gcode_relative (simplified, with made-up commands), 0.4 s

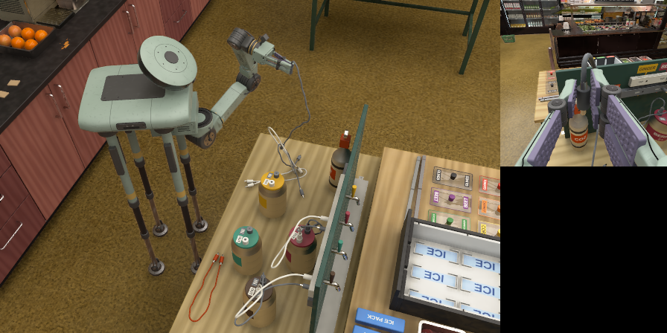R 625 -32 622, 80 -57 -19, -58 -82 0, 16. Base. Camera 450 -1636 1822, 0 67 -75, 100 -4 -4

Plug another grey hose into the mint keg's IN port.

G91 G1 X-0.8 Y-0.1 Z70.6 A0.0 B0.0 C0.0 S0.5
